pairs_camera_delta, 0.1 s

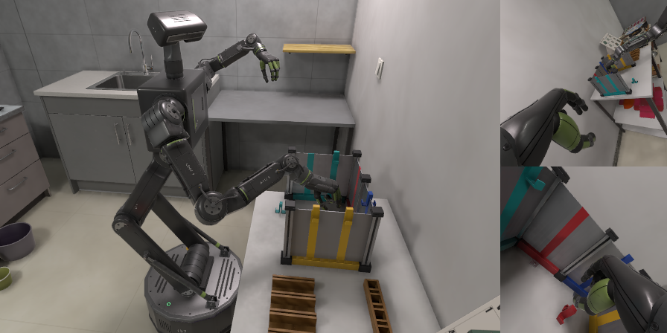R 283 138 1111, 31 90 32, 94 -24 -23, 16, tips 15 25 124, 15 69 126, 6 43 74, -10 40 66, -21 39 60. L 97 -421 1536, 19 96 22, -52 -9 85, 44, tips 15 -17 124, 23 -76 125, 6 -76 125, -10 -40 66, -21 -39 60. Base. Camera 793, 0 -87 -50

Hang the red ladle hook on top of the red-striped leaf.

R: position x=-4 y=+28 z=-6 rotation rx=+3.6 ry=+7.2 rz=+4.5 grip=+1 thumb thumb_x=+0 thumb_y=-1 thumb_z=+0 index index_x=+0 index_y=+0 index_z=+0 middle middle_x=+0 middle_y=+0 middle_z=+0 ring ring_x=+0 ring_y=+0 ring_z=+0 little little_x=+0 little_y=+0 little_z=+0 | L: position x=+0 y=+0 z=+0 grip=+1 thumb thumb_x=+0 thumb_y=+0 thumb_z=+0 index index_x=+0 index_y=+0 index_z=+0 middle middle_x=+0 middle_y=+0 middle_z=+0 ring ring_x=+0 ring_y=+0 ring_z=+0 little little_x=+0 little_y=+0 little_z=+0 | base forward=+0 left=+0 turn_left=+0.0
